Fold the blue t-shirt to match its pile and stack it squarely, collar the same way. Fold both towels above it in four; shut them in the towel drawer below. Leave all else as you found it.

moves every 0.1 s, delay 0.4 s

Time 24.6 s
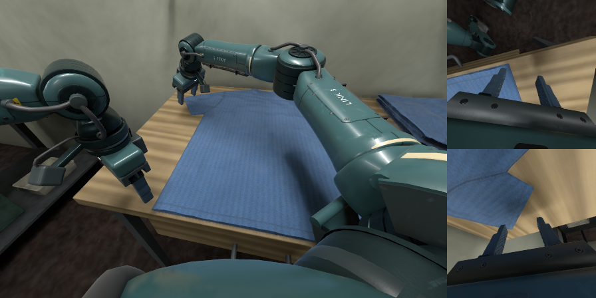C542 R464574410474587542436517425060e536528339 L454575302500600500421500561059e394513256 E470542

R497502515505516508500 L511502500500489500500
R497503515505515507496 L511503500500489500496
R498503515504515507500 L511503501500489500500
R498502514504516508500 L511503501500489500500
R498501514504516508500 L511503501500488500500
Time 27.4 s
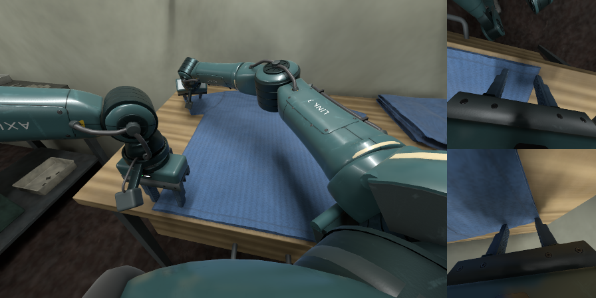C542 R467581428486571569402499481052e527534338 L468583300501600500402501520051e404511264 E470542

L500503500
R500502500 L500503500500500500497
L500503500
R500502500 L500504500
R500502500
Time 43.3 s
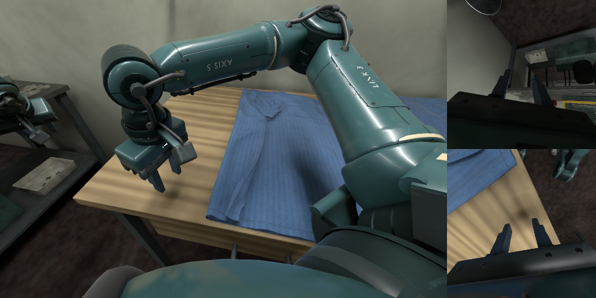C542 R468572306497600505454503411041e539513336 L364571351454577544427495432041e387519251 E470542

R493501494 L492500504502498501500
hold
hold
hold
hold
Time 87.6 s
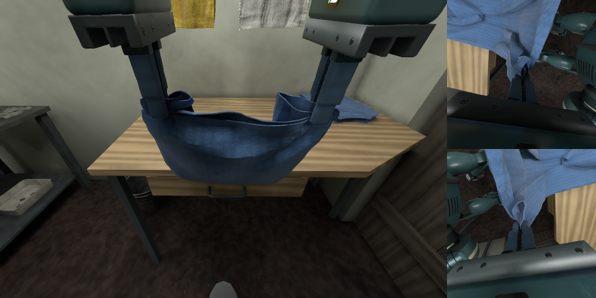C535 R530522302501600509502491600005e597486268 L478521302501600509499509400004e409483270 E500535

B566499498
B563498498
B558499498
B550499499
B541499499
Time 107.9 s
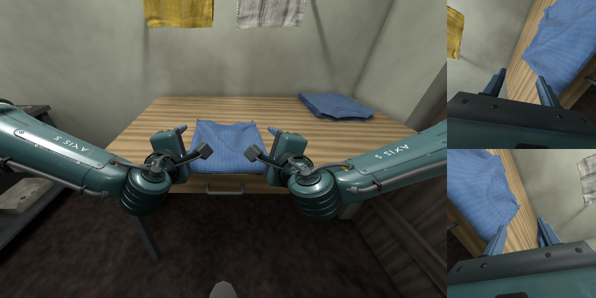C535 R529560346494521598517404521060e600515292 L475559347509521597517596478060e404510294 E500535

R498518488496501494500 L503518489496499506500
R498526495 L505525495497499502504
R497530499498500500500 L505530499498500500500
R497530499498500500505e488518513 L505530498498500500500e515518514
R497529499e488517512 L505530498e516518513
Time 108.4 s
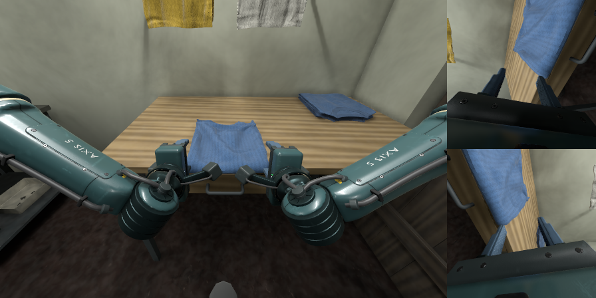C535 R529566337500530595501405530063e593511295 L475565338502530595500595470063e412507296 E500535

R498528499499500500500e489517510 L505528499499500500500e514518512
R498518499499500500500 L503518499
L501506500499500500503
R500500500
L500499500
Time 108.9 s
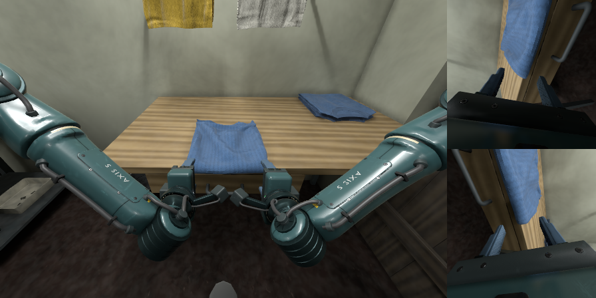C535 R527582336501533594500406533068e586520302 L478580337501533594500594467066e420515303 E500535

hold
hold
hold
hold
hold
R500500501
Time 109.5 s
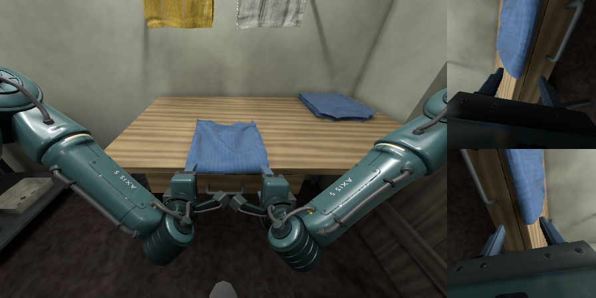C535 R527585336501534594500406534068e585523303 L478583337501534594500594466069e422519305 E500535

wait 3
R500499508 L500500508
R500500516 L500501516
R500500520e510503497 L500501520
R500500520e512509497 L500500520e492504498
R500500520e510507498 L500500520e488509499
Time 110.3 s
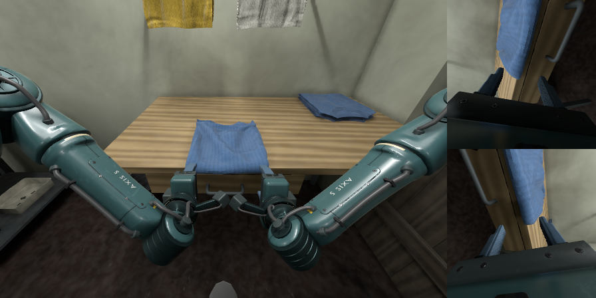C535 R527585336501534594500406534068e585523303 L478583337501534594500594466069e422519305 E500535

R500500520 L500501520e490509500
R500500519 L500501519e495504500
R500500518499500501493 L500500518501500500492e498500500
R500498511 L500498511
R500496503500500500487 L500497503500500500486
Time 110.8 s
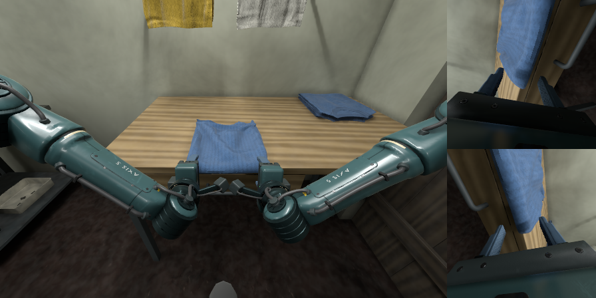C535 R527585347501534594500406534068e589525302 L478584347501534594500594466069e418520304 E500535

R500496499 L500496499
R500496499500500500493 L500496498500500500493
R500496499 L500496499
R500496498500500500493 L500496499500500500493
R500496498 L500496499
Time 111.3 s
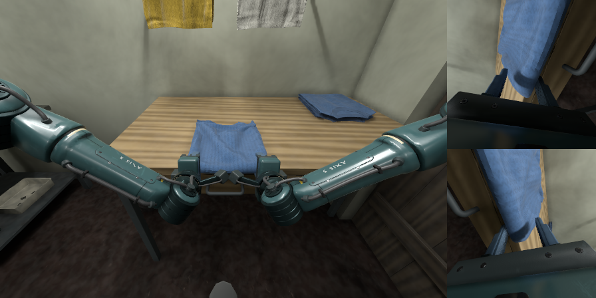C535 R527584353501535594501406534054e590524302 L478583353501534594500594466054e417521304 E500535

R500497499500500500492 L500496498500500500492
L500498499
R500501500500500500492 L500501500500500500491
R500502501 L500503501
R500503501500500500490 L500504501500500500490
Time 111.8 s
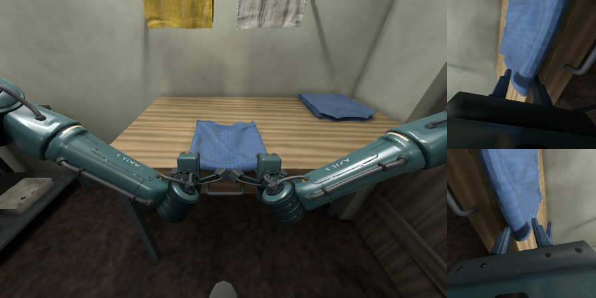C535 R527582352501535594501406535036e590523301 L478581352501534594500594466036e416520304 E500535

R499503500500500500490 L500503501500500500490
R500503500500500500492 L500503500500500500493
R500503501 L500503500
R500503501 L500503501
hold
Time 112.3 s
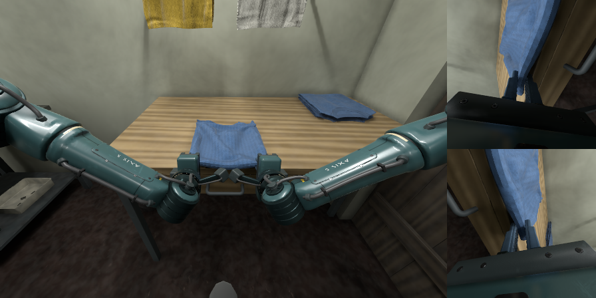C535 R527583352501535594501406535015e590524301 L478582353501534594500594466014e416520304 E500535

hold
R500500500500500500497 L500500500500500500497
R500500500500500500505
R500500500500500500490
hold
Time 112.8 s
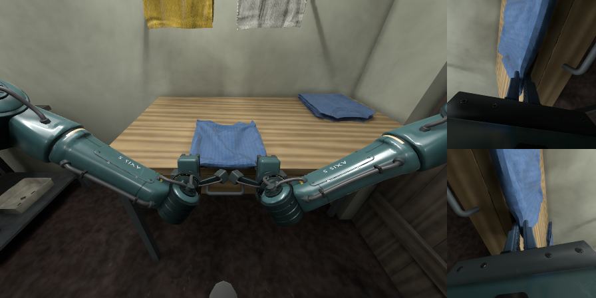C535 R527584352501535594501406535008e590524301 L478583353501534594500594466009e417521304 E500535

hold
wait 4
R501493498 L500492498499500500500
R501486497499500500500 L500484496498501500500
R501481496498500499500 L499481495497501500500
R501481496497500499500 L498481496497500500500e494483491
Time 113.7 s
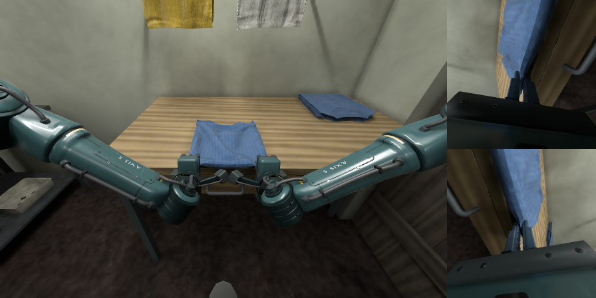C535 R527584352501535594501406535007e590524302 L478583353501534594500594466008e417521304 E500535

R501478494497500500500e507481489 L499477495497500500500e495480490
R501475492496500500500e507479488 L500473493496500500500
R500472492495500500500e507478486 L500472492495500500500
R500473493495500500500 L500473493495500501500
R500473492495500500500 L499473493496499501500
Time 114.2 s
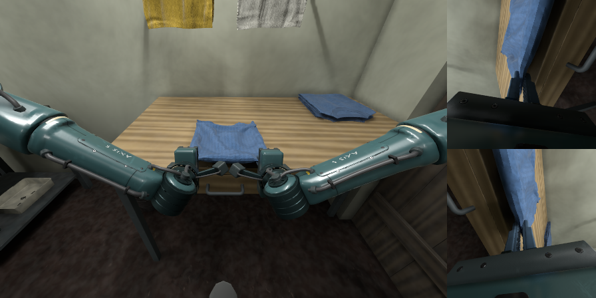C535 R528577351501537593500407537007e592520299 L478576351502538593500593462008e414516301 E500535

R501474493496500500500 L500474493496500500500
R500483495 L500483495497500500500
R500494498499500500500
hold
hold
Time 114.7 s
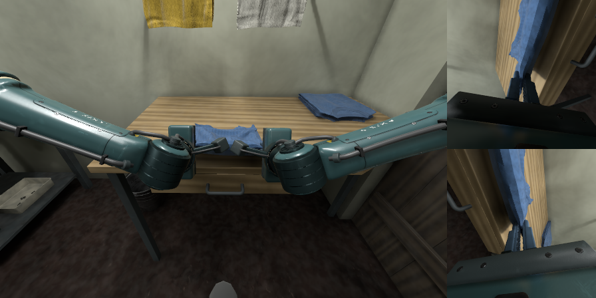C535 R528563347501545589500411545007e596509292 L478561347501545589499589455008e410505294 E500535

hold
R500499501 L500498500
R500494500e498491500 L500493500e500492499
R500486500e498483500 L500486500e501484499
R500479500e500479500 L500479500e500479499
R500475500e501478499 L500475500e499477498
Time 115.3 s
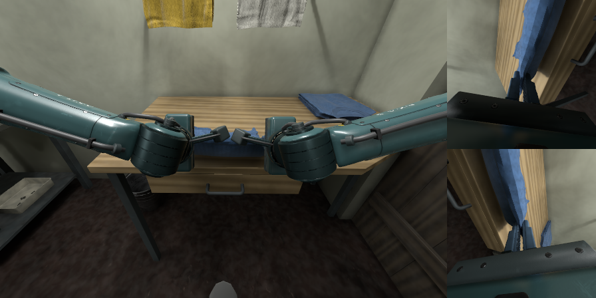C535 R528558345500547588501412547007e597507290 L478557346501547588499588453008e408503292 E500535

R500474500e501477498 L500474500e499477498
R500477500e500478499 L500477500e499479499
R501480500e500480500 L500480500e499480500
R501480500e500480500 L500480500e500480500
R500481500e500480501 L500481500e500480501
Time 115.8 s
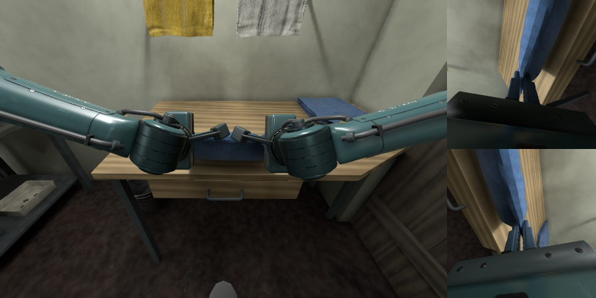C535 R527557346500547588501412547007e597507289 L478555346501547588499588453008e408503291 E500535

R500480500e499479501 L500480500e500479500
R500479500e499479500 L500479500e500479500
R500479499e500479500 L500479499e500479500
R500479500e500479501 L500480500e500479500
R500481500e499480501 L500482500e500479501
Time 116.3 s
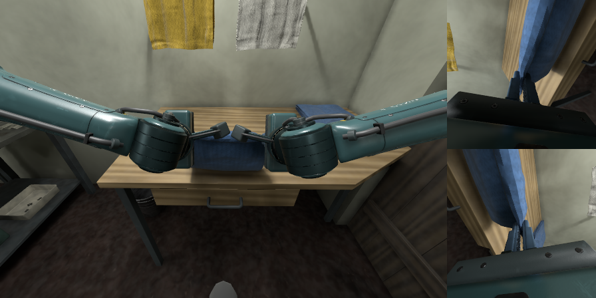C535 R528557346500547588501412547007e597507289 L478555346501547588499588453008e408503291 E500535

R500486500e499482503 L500486500e501482502
R500493500e499489502 L500492500e501489502
R500498500e499496501
hold
hold
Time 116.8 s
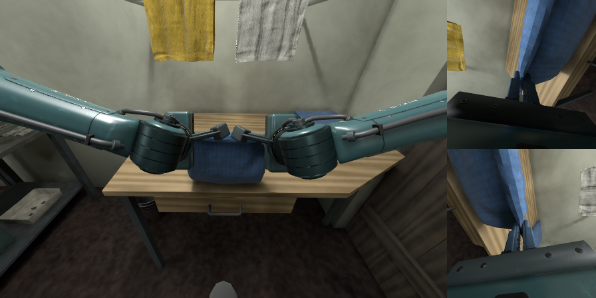C535 R528557346501547588501412547007e597507289 L478556346501547588499588453008e408503291 E500535

hold
R501492498496500499500 L499492498496500500500
R501486495492500499500 L499486495492500500500
R500482493490500500500 L499482494490500500500
R500483494489501500500 L499484494490499500500
R500484494489501500500 L499484495490499500500
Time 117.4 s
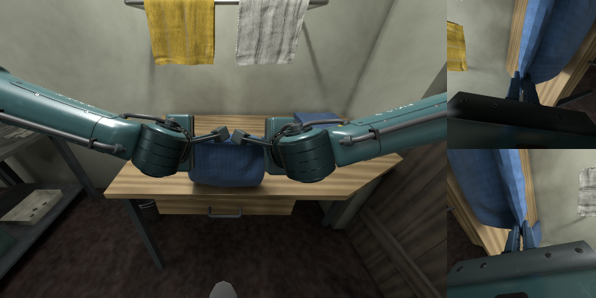C535 R528558345501547588500412547007e597506290 L478557346501548588499588452008e409502292 E500535

R500484494490500500500 L500483494490500500500
R500483494490500500500 L500483494489500500500
R500483494490500500500 L499483494490500500500
R500484494491500500500 L499484494492500500500
R501485494493500500500 L500485494493500500500
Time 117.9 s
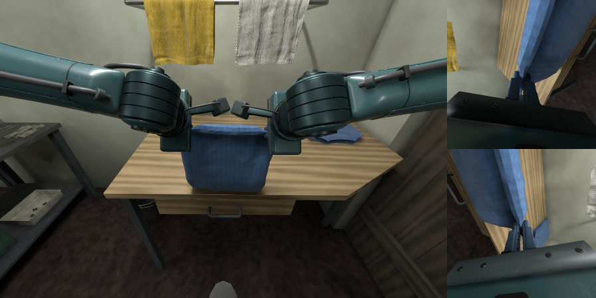C535 R528550342501562578501422562007e598501285 L478549343501562578500578438008e406498287 E500535

R501486494494500500500 L500486494494500500500e501493494
R500487494495501500500 L500487494495500500500
R500486494495501499500 L499486494495500500500
R500487494495500499500 L499487494494500500500
R500491496496500500500e499495496 L500491497
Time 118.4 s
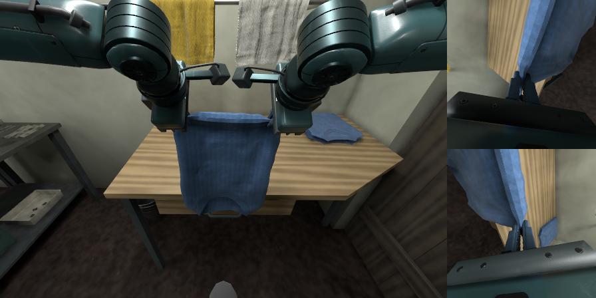C535 R528541339500574568500432574007e599498281 L478540340501574567499567426008e405495283 E500535

Re499496497
L500500500
hold
hold
hold
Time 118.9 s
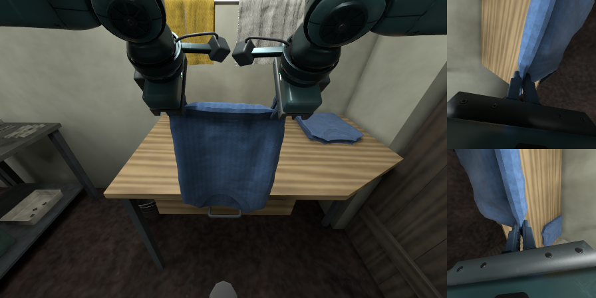C535 R527535336501579561501439579007e598495280 L478534337501579562499562421008e405492282 E500535

hold
hold
hold
hold
hold
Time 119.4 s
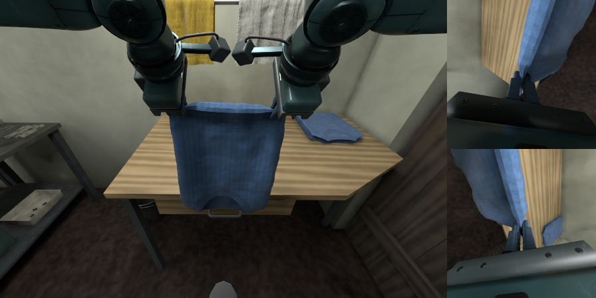C535 R527535336501579561501439579007e598495279 L478534337501579562499562421008e405492281 E500535

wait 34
R500499501 L500498500
R500492503499500500500 L500491502498500501500
R500484505497500500500 L500484505497500501500
R500479506497500500500 L499480506497500500500
R500478506497500500500 L500479506497500500500
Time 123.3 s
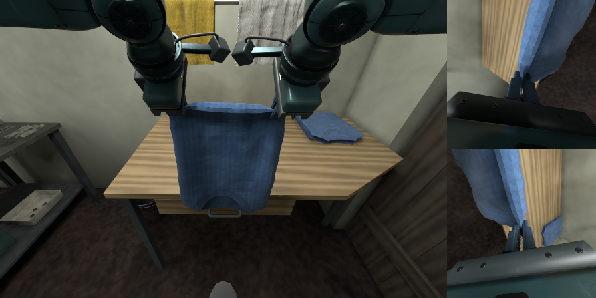C535 R527535336501579562501438579007e598495279 L478534337501579562499562421008e405492281 E500535

R500478506497500500500 L500479506497499500500
R501481507497500500500 L501480507497500501500
R504488512496499500500 L503488510496500501500e512495503
R508496518494499500500 L507496514494500500500
R510500521494498500500 L510500517494501500500
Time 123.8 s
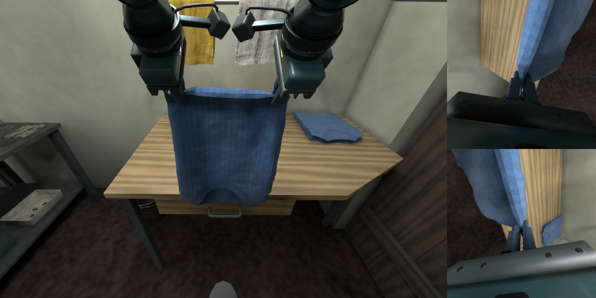C535 R527527339500581558501442581007e596493280 L478527339501581558499558419008e407491282 E500535

R510501521494498499500e495503507 L510501518494501500500
R510500520494498499500e493502507 L510501517494501500500
R510499519494499499500 L510500516494501500500
R510500520494499500500 L510500516494501500500
R509500520494498500500 L510500517494501500500
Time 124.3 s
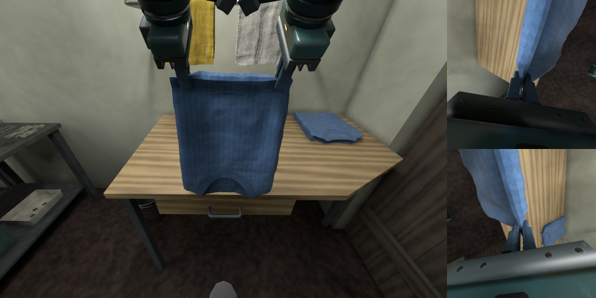C535 R530522346499586551499449586006e593494282 L480521345500586551498551414008e414490285 E500535

R509499520494498500500 L510501517494501500500
R510499520494498499500 L510500517494500501500
R510500520494498499500 L509500516494500501500
R510500520494498500500 L510500516494501500500
R510499520494499500500 L510500517494501500500
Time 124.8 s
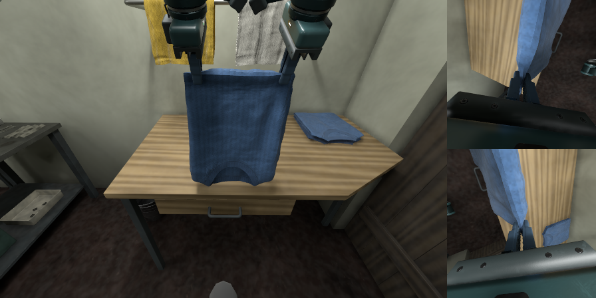C535 R535522357498591541496459591006e589496287 L486521354501591541497541409008e425492291 E500535

R509499519495499499500 L509500516495501500500
R505500512497499499500 L505500509497500500500
L501500503
hold
hold
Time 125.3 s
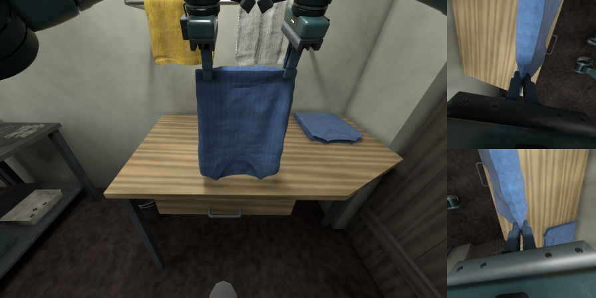C535 R541522367497595530492469595006e581499293 L491521363501595530495530405008e442496297 E500535

hold
hold
hold
L499498500
hold
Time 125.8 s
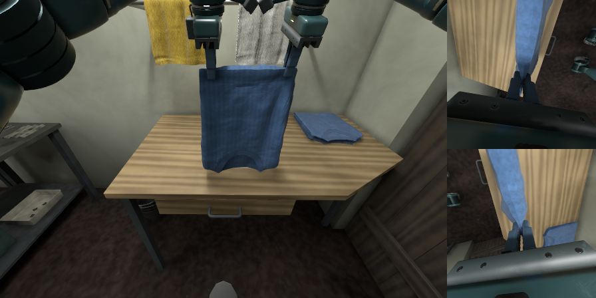C535 R542522370498596528491472596006e577499295 L493521366501596528495528404008e447498298 E500535

hold
L500500499
hold
B501499500
B508495500
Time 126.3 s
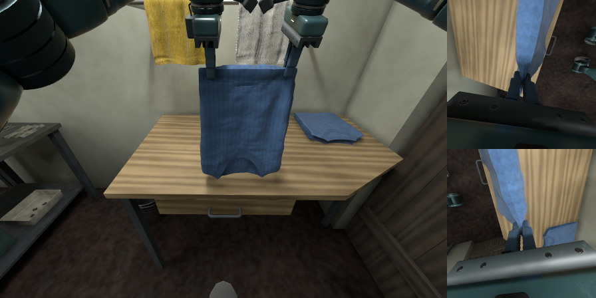C535 R542522370498596528491472596006e577499295 L492521366501596528495528404008e447498298 E500535

R501500500 B520488500
B534480501
B543473501
B547471501
B544472501
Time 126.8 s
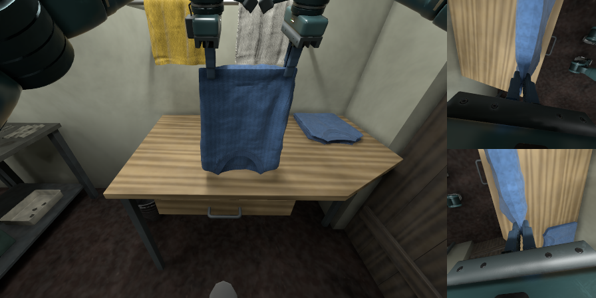C535 R542522370498596528491472595006e577499296 L492521366501596528495528404008e447498298 E500535

B537477501
B524485500
B510494500
B501498500
L498498498500500500500 B500496500
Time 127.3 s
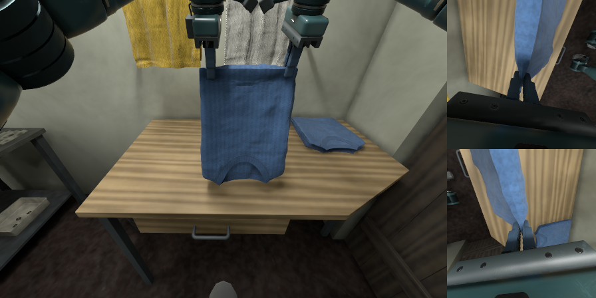C535 R542522370498596528491472596006e577499295 L492521366501596528495528404008e447498297 E500535

B502492499
B504489498
B505486498
B506482498
B507479498
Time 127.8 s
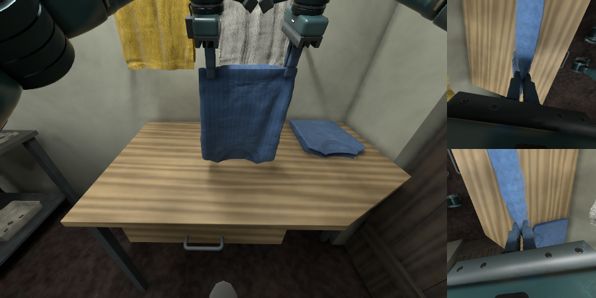C535 R542522370498596528491472595006e578499296 L492521366501596528495528404008e448498298 E500535

B508476497
B509474497
B509472497
B510470497
B510467496
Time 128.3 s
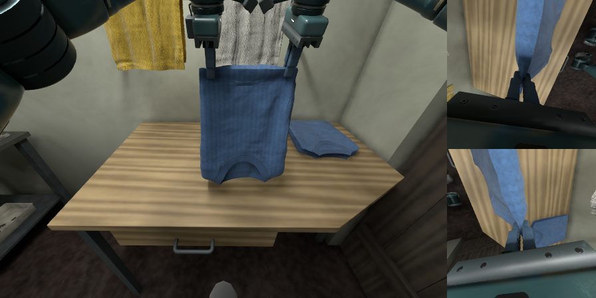C535 R542522370498596528491472596006e577499295 L492521366501596528495528404008e448498298 E500535

B511465496
B512463496
B512462495
L500500500 B512461495
B513461495
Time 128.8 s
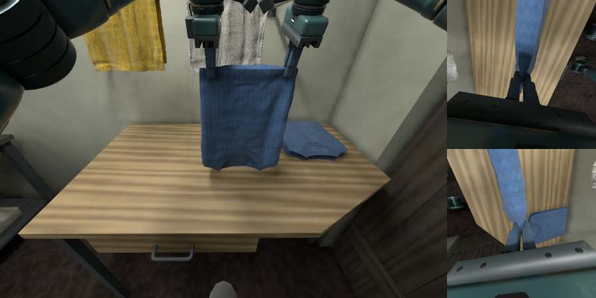C535 R542522370498596528491472596006e577499295 L492521366501596528495528404008e448498298 E500535

B513460496
B513460495
B513459495
B513459495
B513460496
